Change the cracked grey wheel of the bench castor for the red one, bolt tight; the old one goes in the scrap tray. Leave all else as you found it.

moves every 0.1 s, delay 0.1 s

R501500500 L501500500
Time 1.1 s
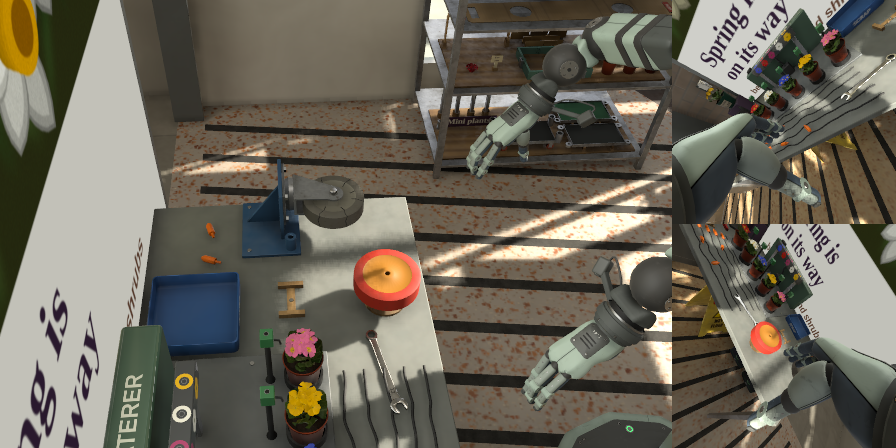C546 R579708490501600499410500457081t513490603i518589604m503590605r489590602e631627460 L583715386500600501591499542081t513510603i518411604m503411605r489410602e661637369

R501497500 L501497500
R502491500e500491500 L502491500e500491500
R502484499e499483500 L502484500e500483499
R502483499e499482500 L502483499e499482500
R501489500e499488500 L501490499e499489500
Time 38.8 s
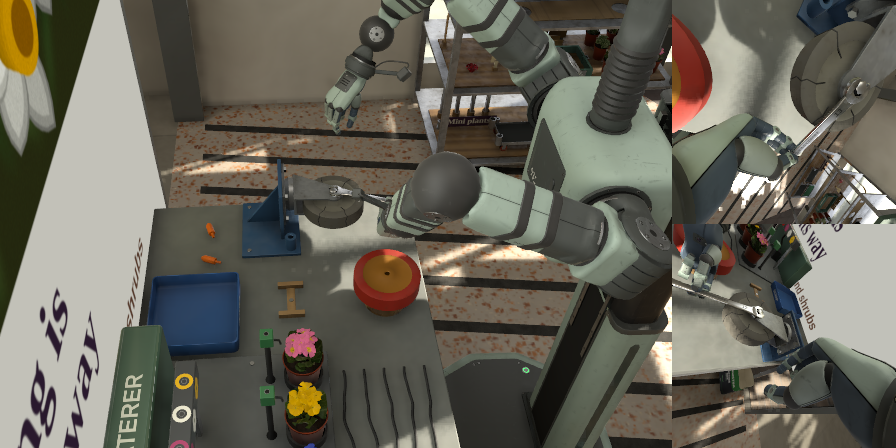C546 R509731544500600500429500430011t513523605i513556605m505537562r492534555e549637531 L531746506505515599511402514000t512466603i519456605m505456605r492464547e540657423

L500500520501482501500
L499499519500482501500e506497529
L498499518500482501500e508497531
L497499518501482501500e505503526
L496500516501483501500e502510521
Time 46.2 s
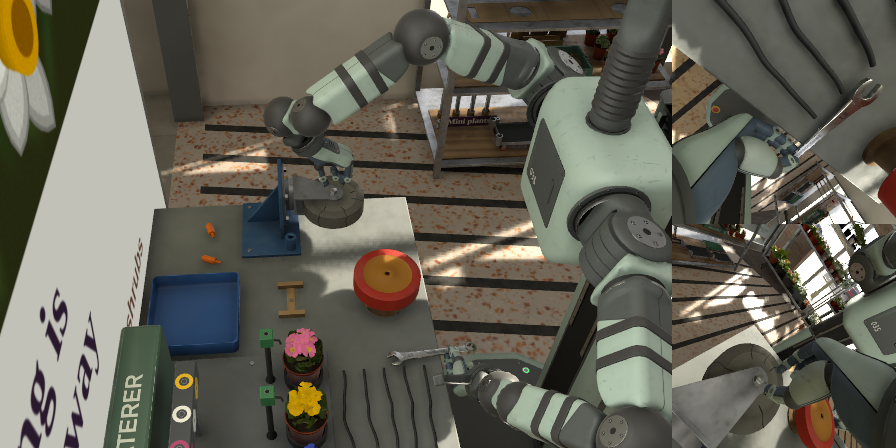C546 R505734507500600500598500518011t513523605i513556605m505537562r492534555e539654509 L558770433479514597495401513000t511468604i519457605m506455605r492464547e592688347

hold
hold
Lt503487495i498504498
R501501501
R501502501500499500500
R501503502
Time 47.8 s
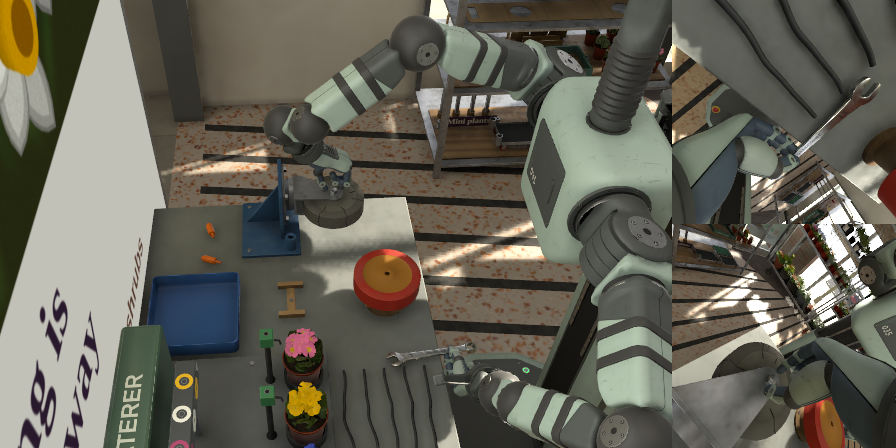C546 R504740509501600500597499522011t513523605i513556605m505537562r492534555e538657509 L558770433479514597495401513000t512468604i519457604m506455605r492464547e592688347

R501505501
R501506500
R501506500
R501500501
hold
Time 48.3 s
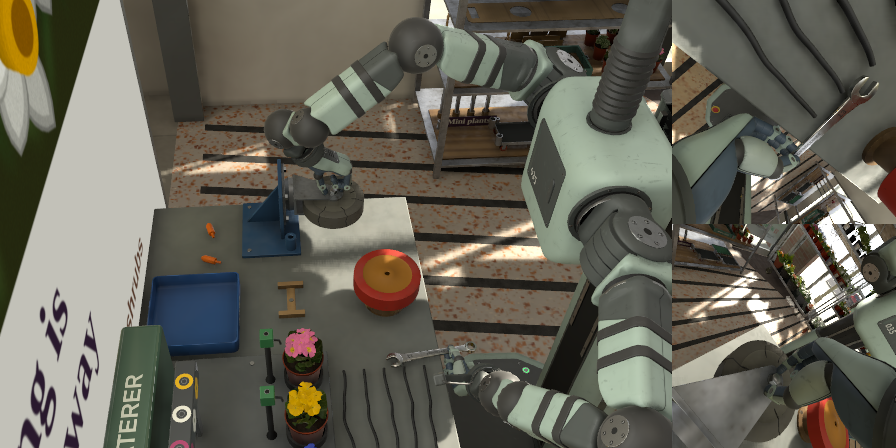C546 R505742509500600500598500522011t513523605i513556605m505537562r492534555e537658509 L558770433479514597495401513000t512468604i519457604m506455605r492464547e592688347

Lm498508496
hold
hold
Li500503499m500506497
hold
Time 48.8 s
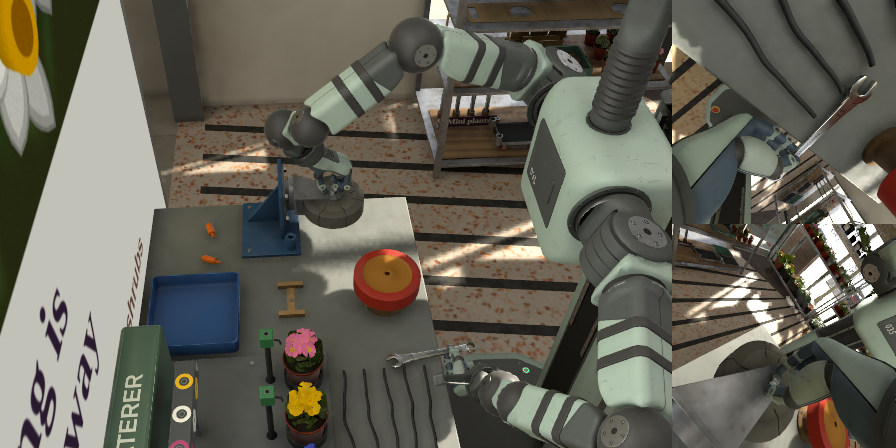C546 R505741509501600500597500522011t513522605i513556605m505537562r492534555e537658509 L558770433479514597495401513000t512468604i519457604m504456605r492464547e592688347

R501500500500499501500
Rt500502500
Rt500505500i500496500
Rt500506500
Rt500505500i501495500
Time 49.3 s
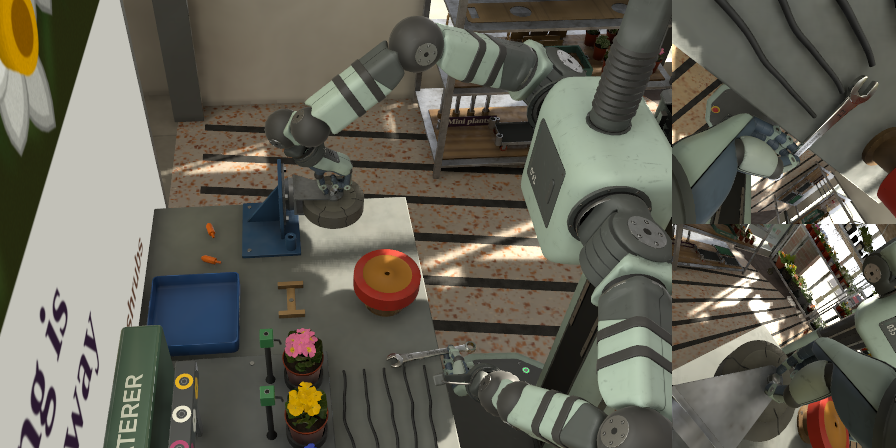C546 R504741509500600500597500523007t513525605i513554605m505537562r492534555e537658509 L558770433479514597495401513000t512468604i520456605m504455605r492464547e592688347

Rt500505500i501495500
Rt500502499i500498499
Rt500507498i500494498m500500499r500500499
Rt501512496i502489496m500500497r500500498
Rt501514495i502488496 Lt503488496i499503499
Rt501514495i502487495m500500497r500500498 Lt501495499i500501500m500503499
Rm500500497r500500498 Lt500501500i500499500m500499500
Rr500500498
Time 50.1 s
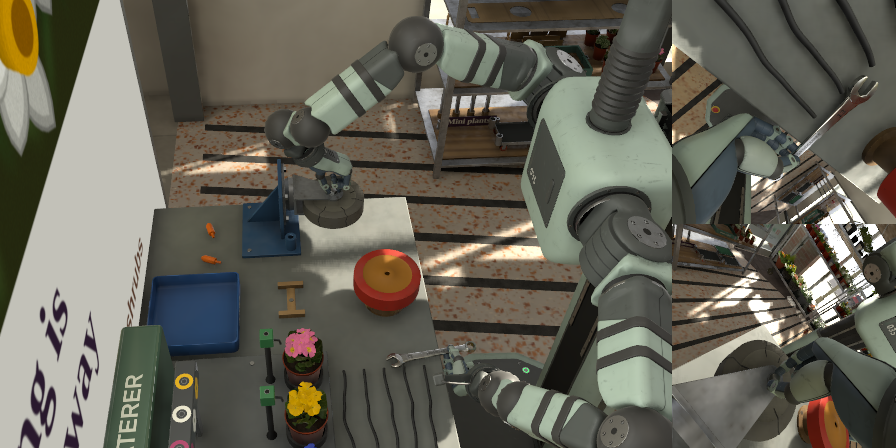C546 R504741509500600500597500523001t513530604i513550605m505537559r492534553e537658509 L558770433479514597495401513001t512469604i520456605m504455605r492464547e592688347

Rm500500497r500500498 Li500499500m500499500
Lt500500499i500498500m500499500
Rm500500498r500500498 Lt500502500i500497500m500497500
Rm500500498r500500498 Lt501506500i500493500m500493500r500501502
Lt501510500i500490501m500490500r500502505
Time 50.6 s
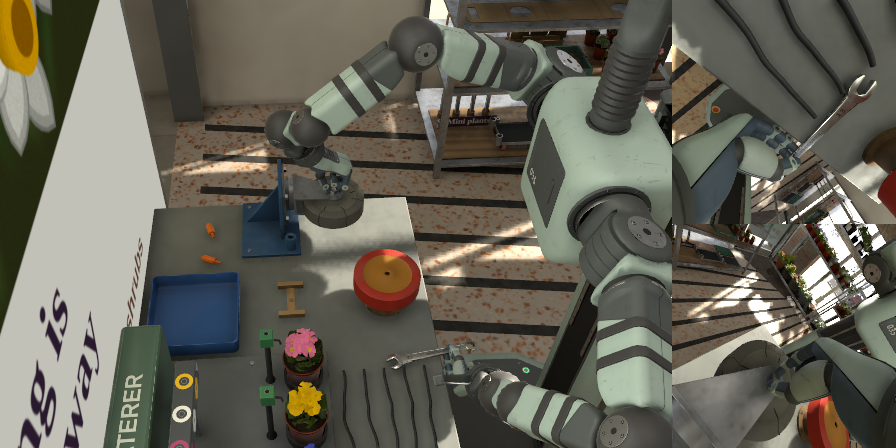C546 R504741509500600500597500523001t513529604i513550605m506537555r492534550e537658509 L558770433479514597495401513006t512472604i520454605m505453606r492464547e592688347

Rm500501498r500501498 Lt501509500i500490501m500490500r500502505
Lt500504500m501494500r500501505
Li500496500r500500504
Lt500499500r500500503
hold
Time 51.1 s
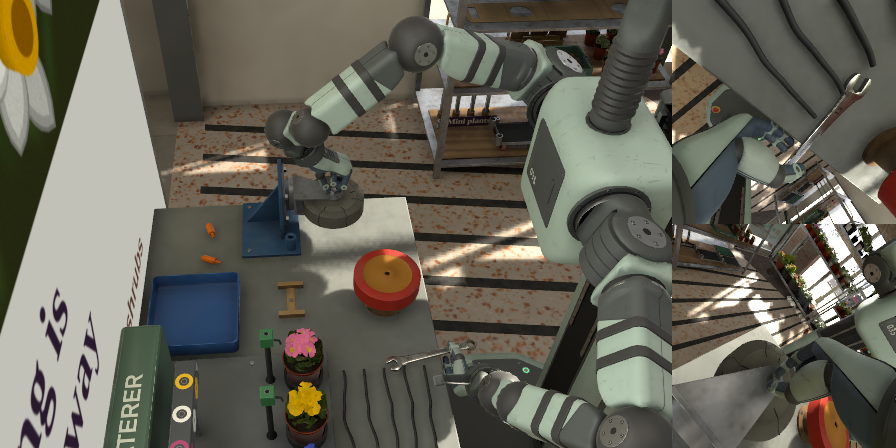C546 R504741509500600500597500523002t513530604i513550605m506538553r492535548e537658509 L558770433479514597495401513026t513481604i520442606m505442606r492466553e592688347

hold
hold
Re498506496
R501500500e497511494
Re498510493
R501500500500492500500
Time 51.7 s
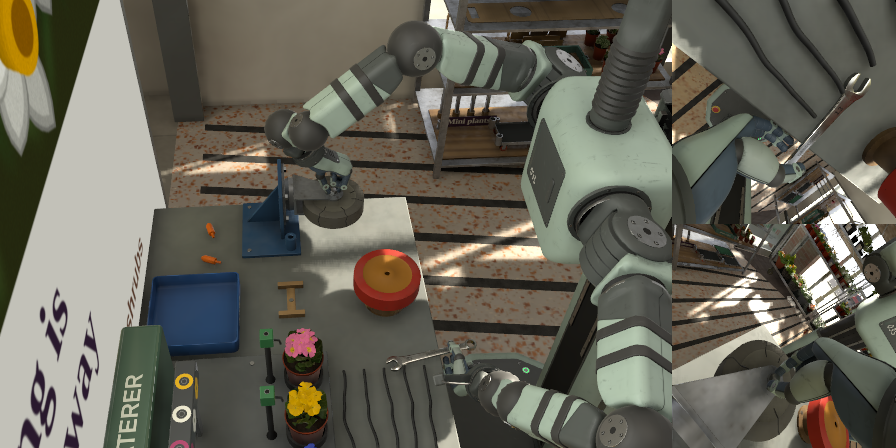C546 R504741509500600500597500523002t513530604i513550605m506538553r492535548e537660508 L558770433479514597495401513026t513480604i520441605m505442606r492466555e591688347

R501500500500481500500
R501500501501467501500
R501500501501455501500
R501499501501448500500
R501500501501447500500e518476489
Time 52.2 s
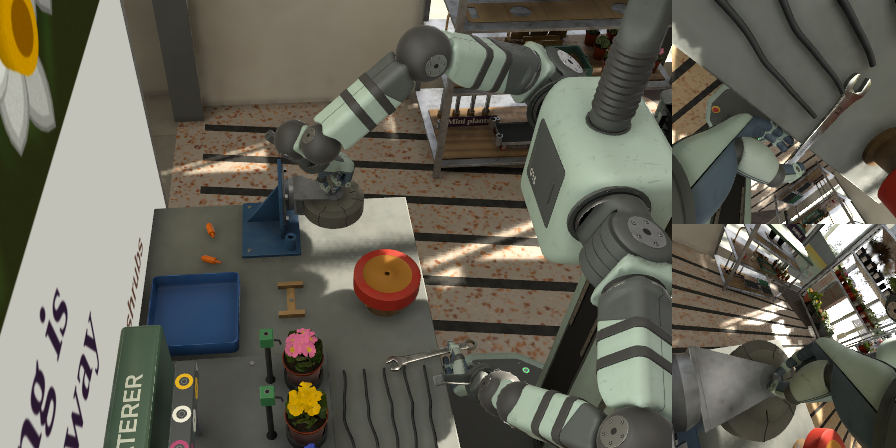C546 R504742509499600500577501563002t513530604i513550605m506538553r492535548e541656500 L558770433479514597495401513026t513480604i520441605m505442606r492466555e592688347

R501500502500447500500e513477502
R501500502500447500500e508478515
R500500502501447500500
R500500502501447500500e513476513
R500500502501446501500
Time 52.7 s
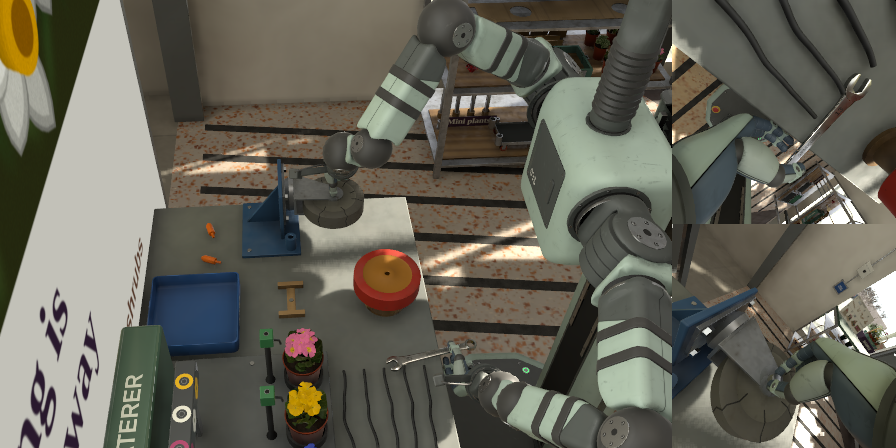C546 R504741509500600500489500599002t513529604i513550605m506538553r492535548e548644502 L558770433479514597495401513026t513480604i520441605m505442606r492466555e592688347

R500500502500446501500
R500500502500447500500
R499501502500447500500
R499501502501448500500 L501499497
R500501502501450500500e505491543 L503499492
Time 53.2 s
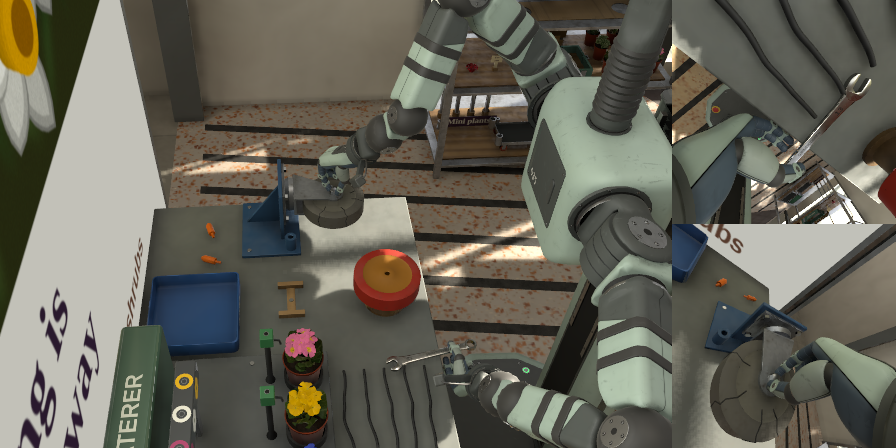C546 R505741508500600500411500545002t513529604i513550605m506538553r492535548e554633514 L558770432479514597495401513026t513480604i520441605m505442606r492466555e591688347

R500501502500452500500e505495542 L503499489
R499501502500454500500 L503499489
R499502502500454500500 L503498491
R500502502500451500500
R500502502500447500500 L501500499
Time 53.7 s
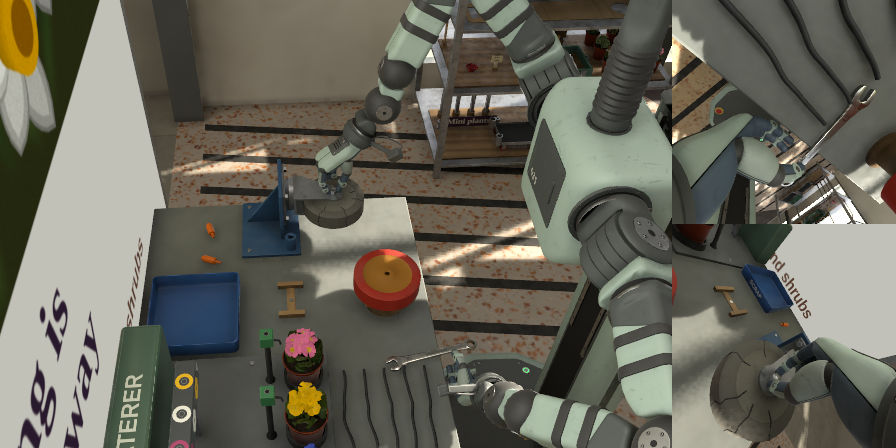C546 R505741508500600500408500460002t513529604i513550605m506538553r492535548e556632539 L559769427479514597495401513026t513480604i520441605m505442606r492466555e603691345

R499502502500446499500
R500502502501446500500
R500502501501445500500
R500502501501445499500
R500502501501446499500
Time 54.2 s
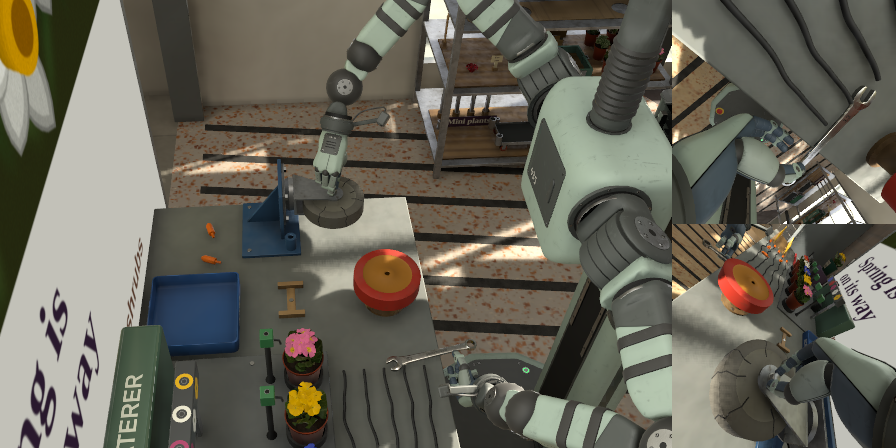C546 R504741508499600500482500402002t514529604i513550605m506538553r492535548e550641549 L559769427479514597495401513026t513480604i520441605m505442606r492466555e604691345

R501502501501446499500
R501501501501446500500
R501501501502446500500
R501501501502446499500
R501501501502446499500
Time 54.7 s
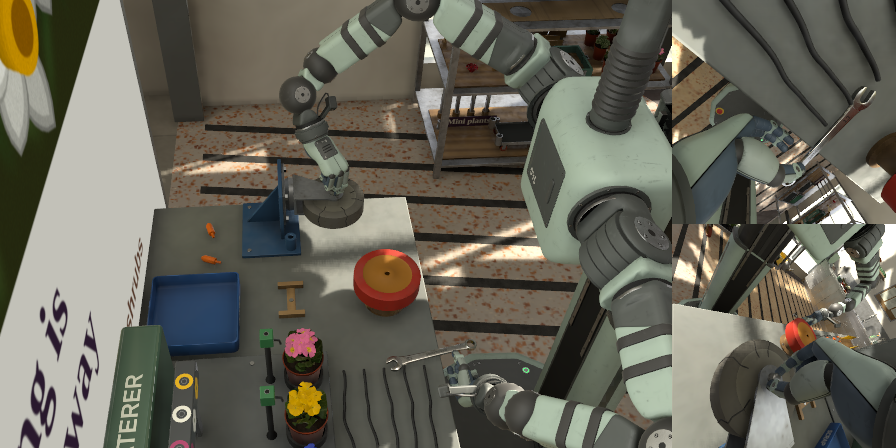C546 R504741508499600499572500431002t514530604i513550605m506538553r492535548e539652537 L559769427479514597495401513026t513480604i520441605m505442606r492466555e604691345

R501501501502445500500
R501500501502448500500t500510497i502491497r500501499
R501500501502458500500t500503499i500497499r500501500
R500500501501471500500t501500500i500501500r500499500
R500500501501485500500t501499500r500499501
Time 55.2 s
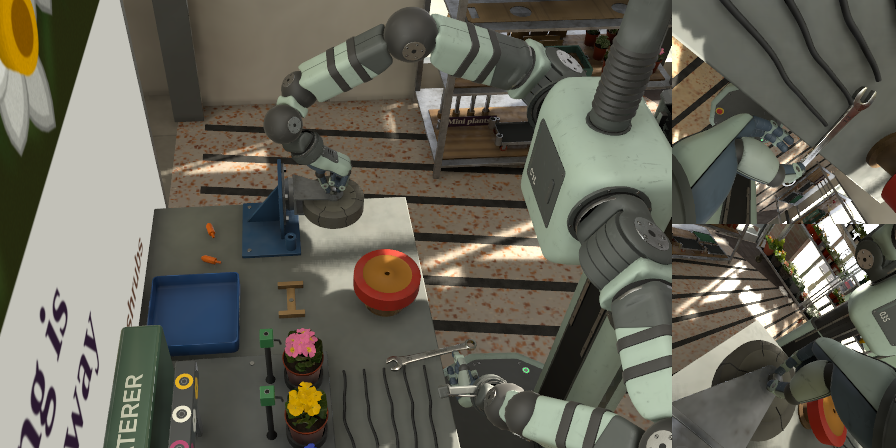C546 R504741508499600500599501510002t513529604i513550605m506538553r492536547e536658515 L559769427479514597495401513026t513480604i520441605m505442606r492466555e604691345

R501500502500495500500t500499500
Ri500500499
Rt500497500i500503500
hold
R501501500500506500500t500497500m500500501
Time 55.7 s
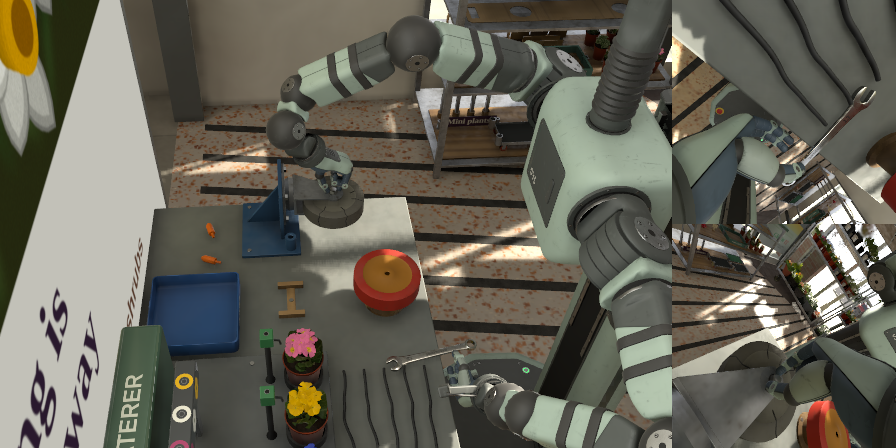C546 R504741509499600500595501530006t514527604i513553605m506538553r492535548e537659511 L559769427479514597495401513026t513480604i520441605m505442606r492466555e604691345

R501501500500517500500t499498500m500499504r500499504
R501501501500530500500t499498500m500500505
R501501502499543500500r500499505
R501501502499551501500m500499504r500500504
R501501501499553501500
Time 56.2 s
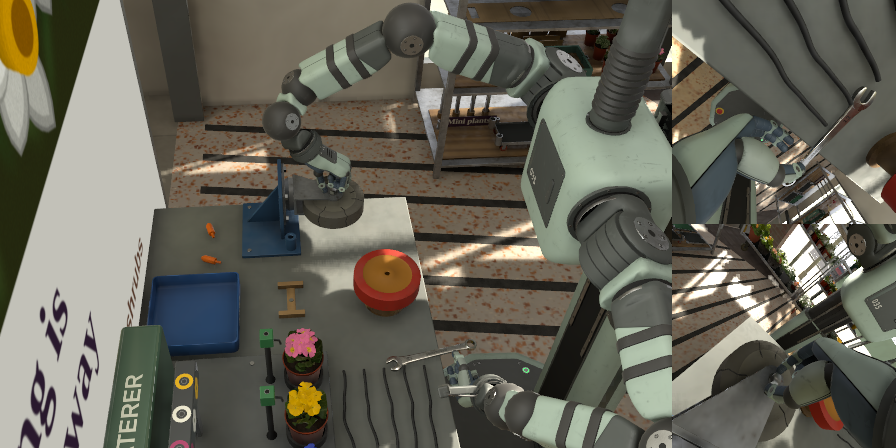C546 R504741508500600500599500489010t513523604i513555605m506538557r492534552e535658523 L559769427479514597495401513026t513480604i520441605m505442606r492466555e604691345

R501501500499553500500m500499503
R501501500499554500500i499501501
R500501500499554501500e520478531
R500501501499553501500i499502501
R501502501499553501500
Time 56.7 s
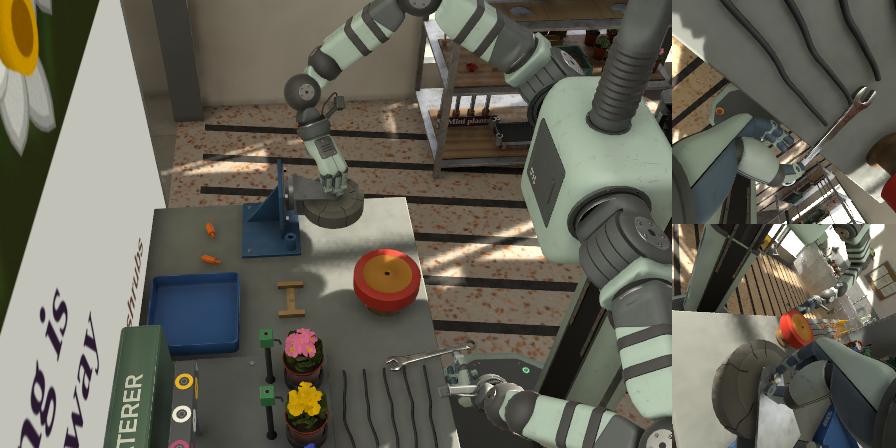C546 R504741508500600500545500410009t513523604i513554605m506536561r492534555e542648542 L559769427479514597495401513026t513480604i520441605m505442606r492466555e604691345

R500502501499554500500i499503500
R500502501500554500500
R500502501500553500500
R500501501500553501500
R499501501500554501500
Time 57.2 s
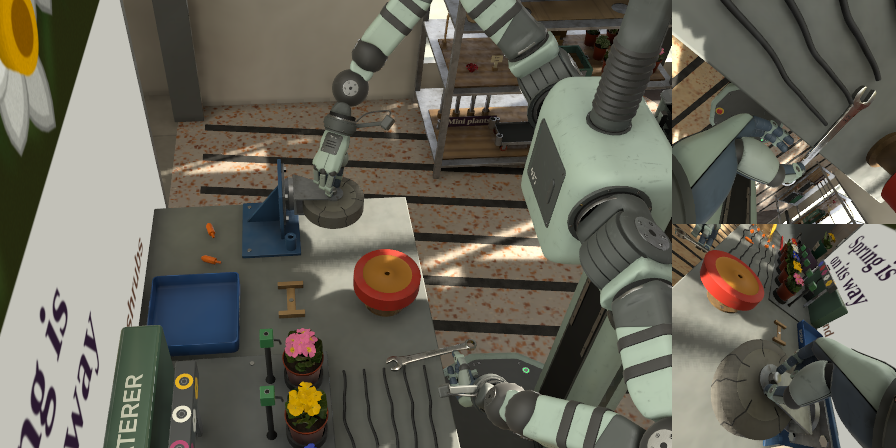C546 R504741509500600500450500413010t513523604i513555605m506536561r492534555e553638550 L559769427479514597495401513026t513480604i520441605m505442606r492466555e604691345

R499501501500552501500i499503500e503485467
R500501500500550500500e498492470
R500501500500548500500e492500474
R500501501500547501500i500501501e488504465
R500501501500547501500t501503499i501499500m500500501
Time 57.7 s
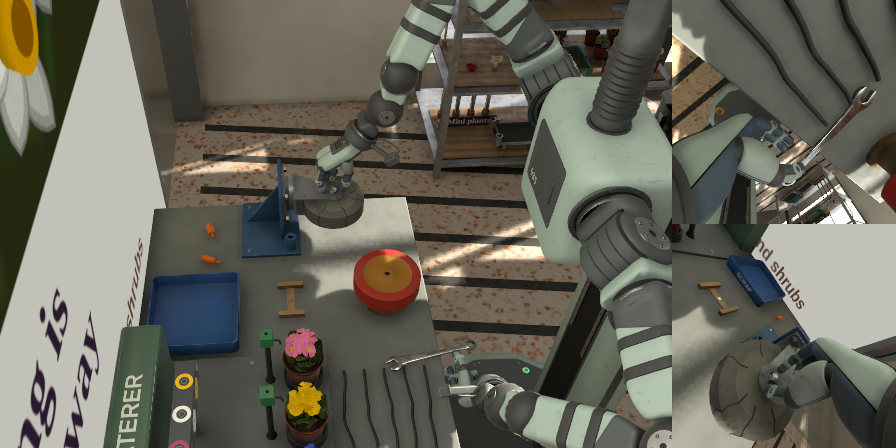C546 R505741509500600500402500481011t513523605i512557605m506536561r492534555e555632537 L559769427479514597495401513026t513480604i520441605m505442606r492466555e604691345

R500500499500550500500t501509498i501493498m499500500r500500499
R500500499500553500500t501509498i501491498m500500498r500500498
R501500500500554501500t501508498m500500497r500500498e489518463
R500500501500555501500t501496501i499504501m500500501r500500502
R500501501499555500500
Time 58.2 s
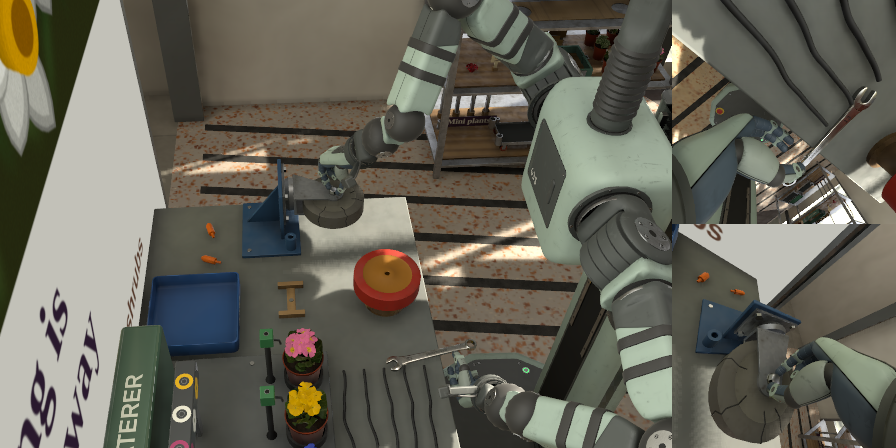C546 R505741509499600500431500572004t512527603i513550604m505536560r492534553e550637513 L559769427479514597495401513026t513480604i520441605m505442606r492466555e604691345

R501501500499554500500t501495501i499505501
R502501500499554500500
R501500500499554500500t500499500
R501500500499553500500t500501500e490527484
R501501500499553500500t500501500e493525485
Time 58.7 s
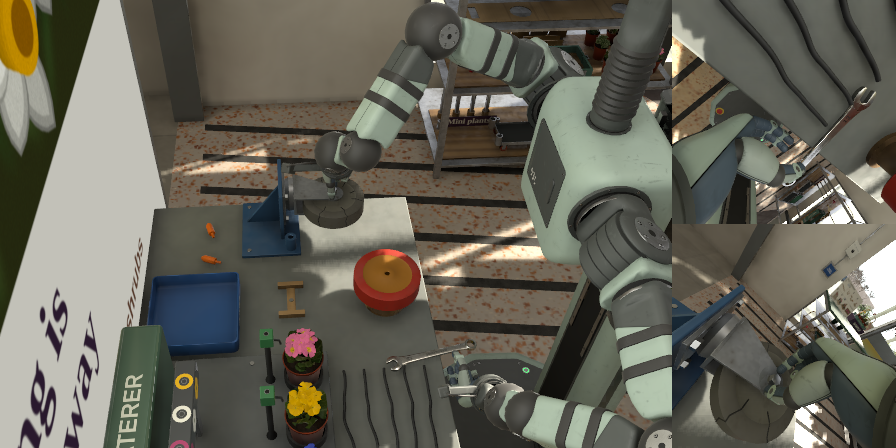C546 R504741509499600500525500597011t513522605i512556605m505536562r492534556e542651504 L559769427479514597495401513026t513480604i520441605m505442606r492466555e604691345

R501500499499553500500e492522494
R501500500499552500500t500502500i500499500
R501500501499543500500t500505500i501496500e490511516
R501501501499532500500t500505500i501495500
R502500501499517500500t500505500
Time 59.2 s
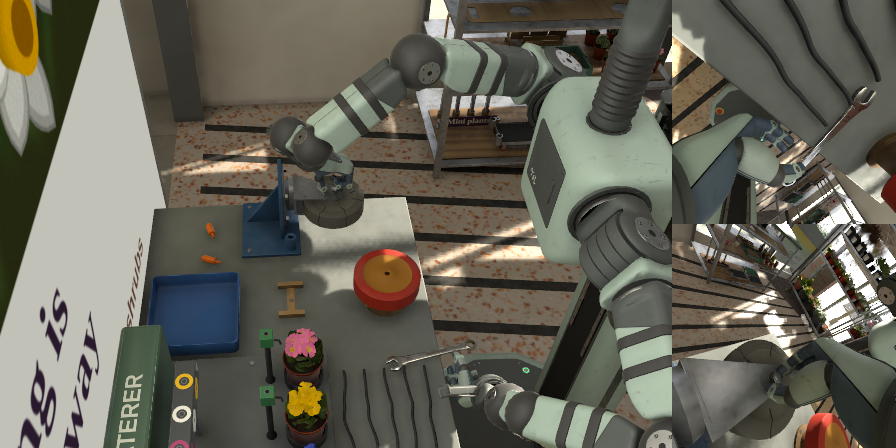C546 R504741509499600500593501538008t513525605i513555605m505536562r492534556e538661504 L559769427479514597495401513026t513480604i520441605m505442606r492466555e604691345

R502500500499506500500t500501500i500499500
Rt500504498i500495498r500500499
Rt501509497i501491497m500500498r500500497
R501500501500498500500t501513495i502487495m500500497
R501500501500490500500i502488496r500500498
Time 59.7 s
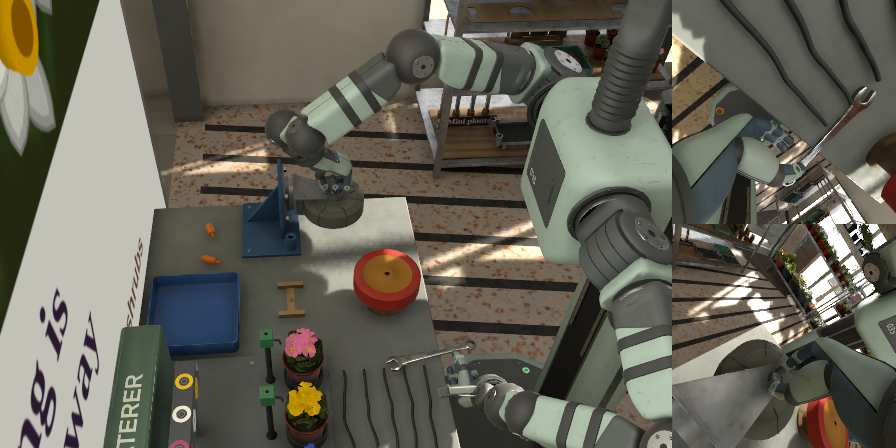C546 R504741508499600500597501522003t513529604i513551605m505536562r492534555e536662507 L559769427479514597495401513026t513480604i520441605m505442606r492466555e605691345

R501500501501478500500m500500497r500500498
R501499501501464500500i502488496r500500498
R501499501501453500500m500500497r500500498
R501499502500448500500r500500498
R501500502500447500500
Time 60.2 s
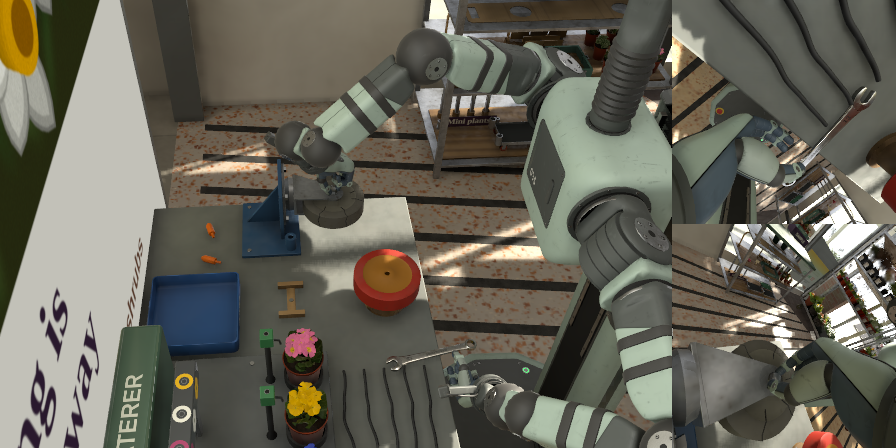C546 R504741508500600500575500566001t513530604i513551605m505537557r492534551e541657500 L559769427479514597495401513026t513480604i520441605m505442606r492466555e605691345

R501500502501447501500m500500498r500500498e514474504
R501500502501447501500e509476515
R500500502501446500500
R499500502501446500500m500501498r500501498e513475515
R500500502500447500500
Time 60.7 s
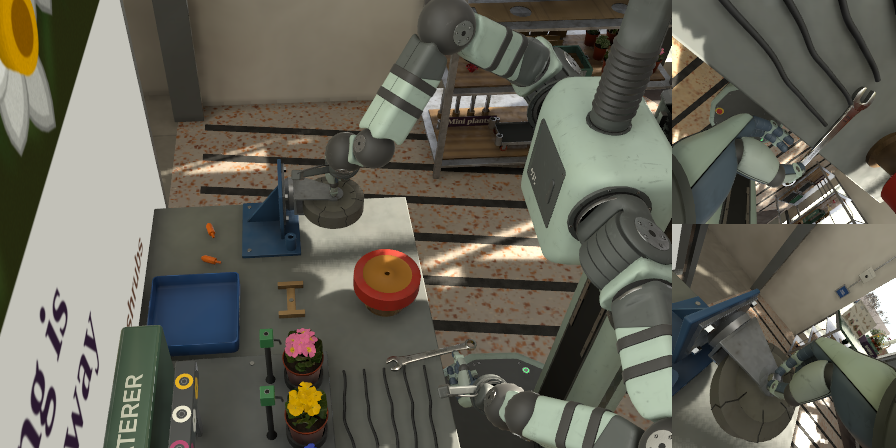C546 R505741509500600500495500600002t513529604i513550605m505537555r492534549e548643502 L559769427479514597495401513026t513480604i520441605m505442606r492466555e604691345

R499500502500447500500
R499500502500447501500
R500500502500447501500
R500501502500448500500
R499501502501450500500e507492542
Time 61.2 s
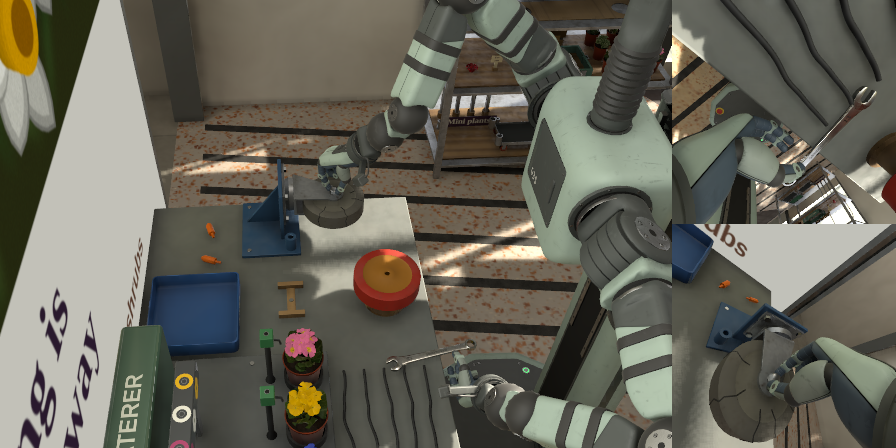C546 R505741509500600500409500542002t513529604i513549605m505538553r492535547e554632516 L559769427479514597495401513026t513480604i520441605m505442606r492466555e604691345

R500501501501452500500e507496541
R500501501501454500500
R500501501500453500500
R500501502500450500500
R500501501500447500500
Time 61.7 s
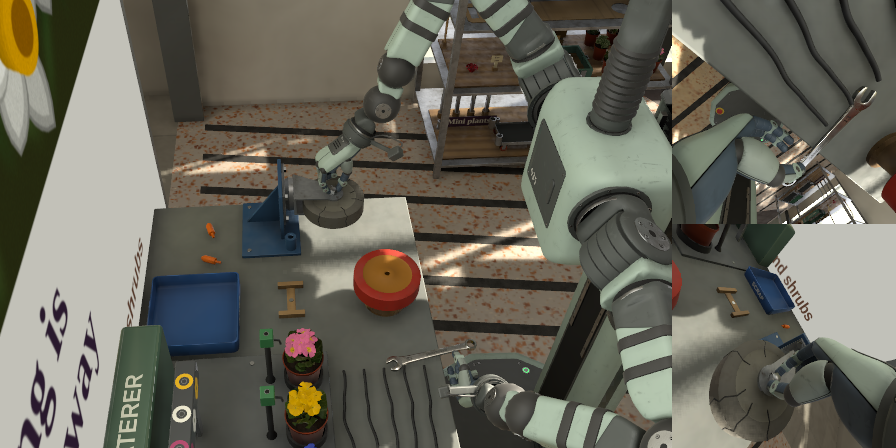C546 R504741509500600500410500457002t513529604i513550605m505538553r492535547e556632542 L559769427479514597495401513026t513480604i520441605m505442606r492466555e604691345

R500501501501445500500
R501501501501445500500
R501501501501446500500
R501501501501446499500
R501501501501446499500
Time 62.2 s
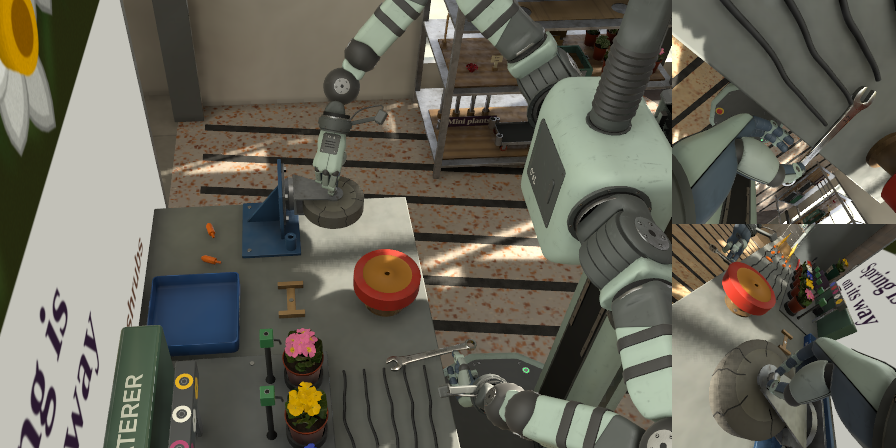C546 R504741508499600500486499401002t514529604i513550605m505538553r492535547e550642550 L559769427479514597495401513026t513480604i520441605m505442606r492466555e604691345

R501501501501446500500
R502501501501446500500t499512496r500501500
R502500501502447500500
R501500501502447500500
R501500501501446500500
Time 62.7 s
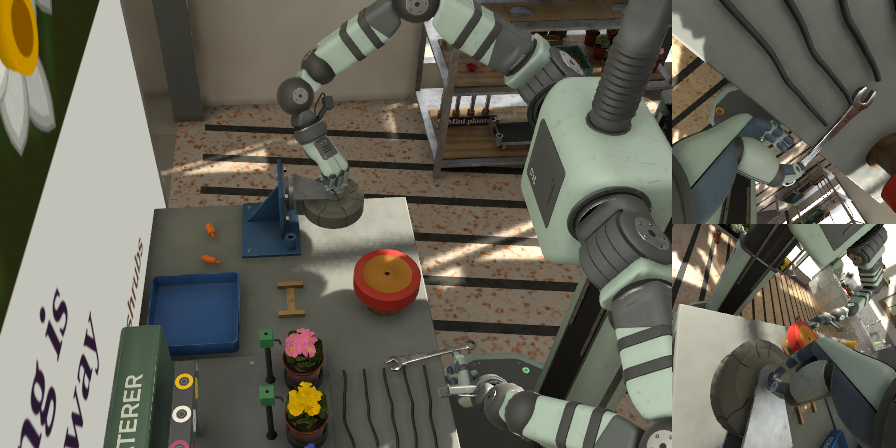C546 R504741508499600500576500434002t512530603i513551605m505538553r492536547e539652536 L559769427479514597495401513026t513480604i520441605m505442606r492466555e604691345

R501500501501446499500
R501500501501451499500t501507498i501492498
R501500501501461500500t500501500i500499500
R501499501501474500500t501500500i500501500
R501499501500488500500t501500500
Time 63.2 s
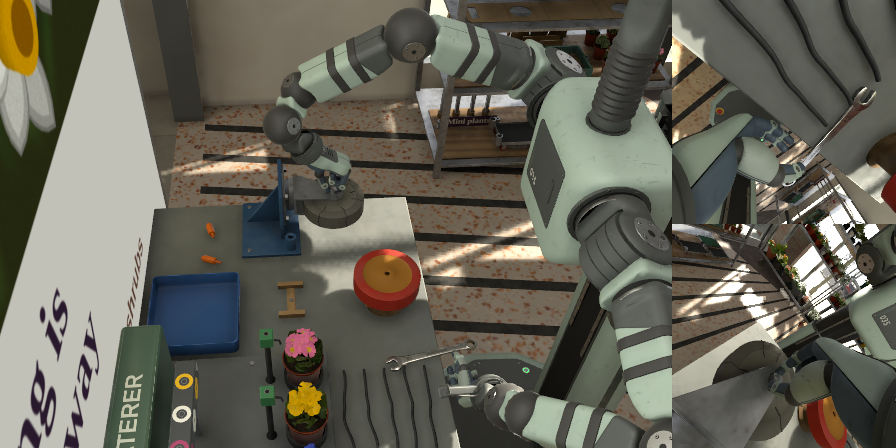C546 R504741508500600500598500519003t511529604i513551605m505538553r492536547e536658515 L559769427479514597495401513026t513480604i520441605m505442606r492466555e605691345

Rt500500499i500501500
R501501501500500501500t500499500
Rt500498500i500502500
Rt500498500
R501500501500504500500t500498500m500500501r500500501 L501499498t500503500i500498500m500497500
